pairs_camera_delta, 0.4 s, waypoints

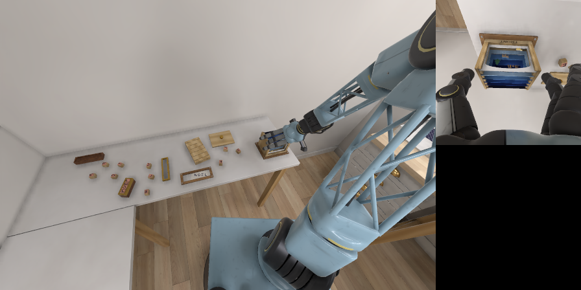R 365 -30 900, -13 25 96, -97 19 -18, 145, tips 0 -85 176, 30 121 160, 0 83 178, -30 121 161. Camera 825, 0 -63 -78

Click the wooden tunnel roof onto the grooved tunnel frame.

position x=+0 y=+0 z=+0 grip=+7 thumb thumb_x=+0 thumb_y=-7 thumb_z=+0 index index_x=+0 index_y=-31 index_z=+18 middle middle_x=+0 middle_y=+8 middle_z=+0 ring ring_x=+0 ring_y=-30 ring_z=+17
